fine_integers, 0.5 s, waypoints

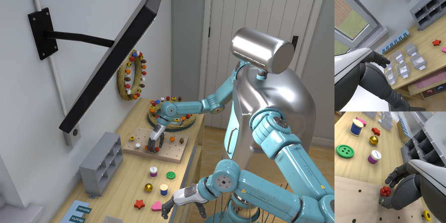R 478 -134 31, 0 0 -100, 65 76 0, 34, tips 15 22 124, 24 71 126, 7 71 126. L 323 441 273, 0 0 -100, -100 0 0, 96, tips 15 12 123, 21 -106 124, 4 -106 125. Base. Camera 333 990 1026, 6 -83 -56, -100 -7 -1
47758,-13382,3136,10906,29443,47,3448,1512,2187,12443,2361,7127,12558,671,7144,12553,32258,44078,27276,-22208,22217,3,9600,1514,1197,12310,2121,-10565,12424,410,-10619,12530,0,0,0

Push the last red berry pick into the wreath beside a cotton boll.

47754,-13581,2866,10945,29432,71,2370,1512,2687,12443,2361,6527,12558,671,6544,12553,32276,44099,27245,-22203,22221,-6,9600,1513,1197,12310,2121,-10565,12424,410,-10619,12530,-2,-6,0
